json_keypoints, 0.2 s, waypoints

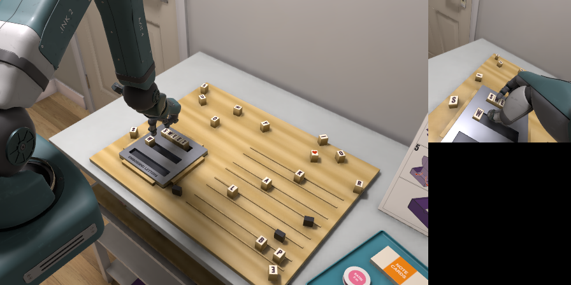R 500 212 885, -8 29 -95, 100 -2 -9, 18, tips 15 24 125, 15 71 125, 6 44 74. Base. Camera -41 -484 1627, 54 50 -68, 67 -74 -1
{"arm": {"points": [509.5, 176.6, 999.1, 481.2, 212.0, 886.4, 519.2, 211.1, 883.0], "thumb": [15.3, 24.0, 124.6], "index": [15.4, 70.5, 125.4], "middle": [5.9, 44.0, 73.8]}, "base": [0.0, 0.0, 0.000]}

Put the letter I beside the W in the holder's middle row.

{"arm": {"points": [548.0, 129.9, 1000.0, 524.0, 168.3, 887.2, 561.4, 163.1, 883.9], "thumb": [15.5, 24.2, 124.7], "index": [15.2, 70.5, 125.3], "middle": [5.8, 44.0, 74.0]}}
